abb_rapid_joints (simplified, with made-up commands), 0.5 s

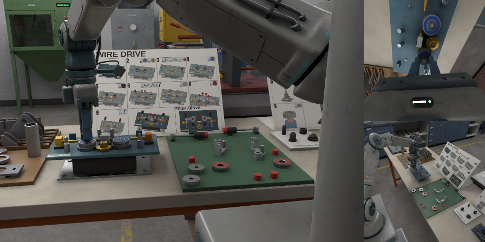R joints -62 56 -43 71 38 67 93, 551 402 102, 0 0 -100, -97 -25 0, 24. Torso joints 541. Base. Camera -304 320 358, 95 -17 -27, -17 -98 -1
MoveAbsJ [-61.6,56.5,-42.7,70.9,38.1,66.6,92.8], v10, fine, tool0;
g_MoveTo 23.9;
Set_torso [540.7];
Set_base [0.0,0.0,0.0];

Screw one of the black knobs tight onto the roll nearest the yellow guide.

MoveAbsJ [-66.2,60.6,-53.5,71.3,47.9,70.1,151.2], v100, fine, tool0;
g_MoveTo 15.1;
